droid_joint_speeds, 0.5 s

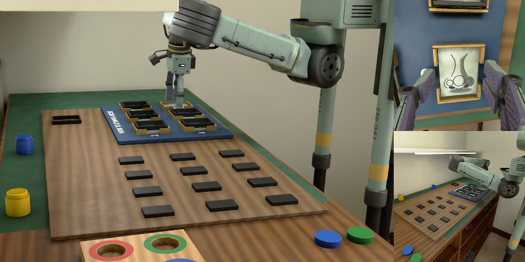R joints -20 107 84 125 75 76 -105, 498 -313 846, 0 -16 -99, -1 -99 16, 66. Torso joints 579. Base. Camera 899 1250 1209, -28 -92 -27, -96 28 2

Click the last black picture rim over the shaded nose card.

[-0.02, 0.03, -0.07, -0.05, -0.08, 0.05, 0.05, 0.41, 0.000, 0.000, 0.000, 0.000]
